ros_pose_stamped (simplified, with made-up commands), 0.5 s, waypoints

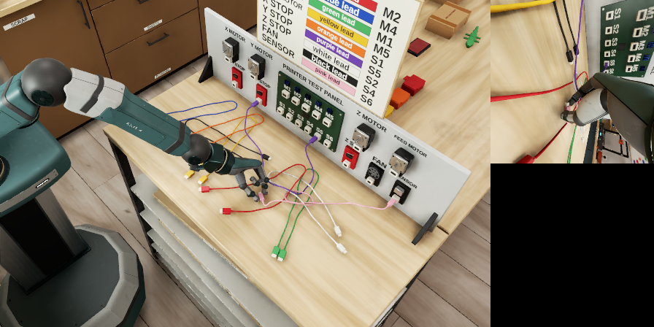R 550 523 14, 63 -3 -77, 1 100 -3, 7, tips 16 32 125, 15 63 125, 6 44 68. Base. Camera 1023 33 1009, -45 42 -78, 69 73 -1
pose: {position: {x: 0.5505, y: 0.5233, z: 0.0138}, orientation: {x: 0.001, y: 0.941, z: -0.016, w: 0.337}}
gripper: {position: 0.0067}
thumb: {thumb_x: 0.0155, thumb_y: 0.0317, thumb_z: 0.1249}
index: {index_x: 0.0151, index_y: 0.0631, index_z: 0.1255}
middle: {middle_x: 0.0063, middle_y: 0.0436, middle_z: 0.0680}
base: {forward: 0.0000, left: 0.0000, turn_left: 0.000}

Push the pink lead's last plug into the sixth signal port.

pose: {position: {x: 0.5505, y: 0.5233, z: 0.0098}, orientation: {x: -0.005, y: 0.942, z: -0.013, w: 0.334}}
gripper: {position: 0.0095}
thumb: {thumb_x: 0.0157, thumb_y: 0.0320, thumb_z: 0.1248}
index: {index_x: 0.0141, index_y: 0.0693, index_z: 0.1265}
middle: {middle_x: 0.0062, middle_y: 0.0440, middle_z: 0.0675}
base: {forward: 0.0000, left: 0.0000, turn_left: 0.001}
